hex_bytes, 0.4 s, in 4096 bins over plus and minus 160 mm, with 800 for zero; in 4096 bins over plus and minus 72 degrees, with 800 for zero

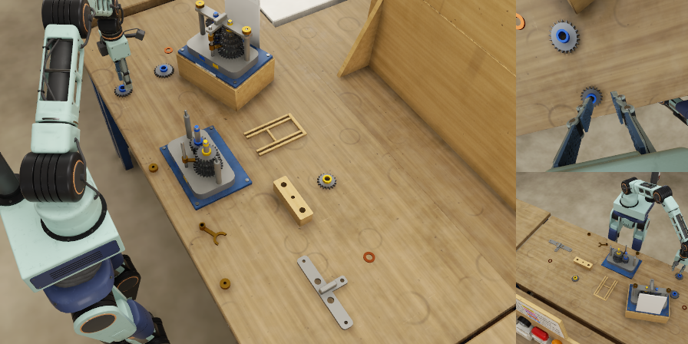R -433 1220 1244, 0 100 -2, 51 -1 -86, 42. Base. Camera 1301, 0 81 58, 100 0 0

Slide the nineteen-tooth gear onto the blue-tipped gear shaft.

7C16D48857FC80180FB1D800800800
